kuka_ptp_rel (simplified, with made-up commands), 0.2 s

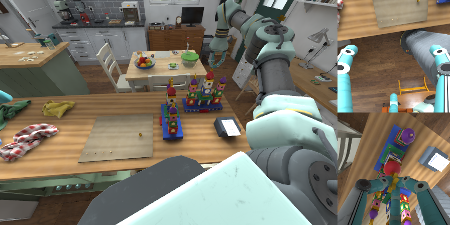R joints 109 47 -110 38 -122 121 -30, 560 -555 345, -3 -5 -100, -92 38 1, 2, tips 0 -10 145, 5 7 145, -4 7 144. L joints 136 49 -94 104 -109 144 -85, 372 260 532, 0 0 -100, 0 -100 0, 142, tips 0 82 147, 71 -41 147, -71 -41 147. Torso joints 500. Base. Head -26 49. Camera 94 -34 671, 58 -28 -76, -44 -90 0

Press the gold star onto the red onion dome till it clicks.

R: PTP_REL {A1 0.89, A2 0.08, A3 -0.41, A4 0.34, A5 -0.27, A6 0.74, A7 -0.27}
R: GRIP(54.6)
L: PTP_REL {A1 0.13, A2 0.21, A3 0.12, A4 0.31, A5 0.07, A6 0.09, A7 0.12}
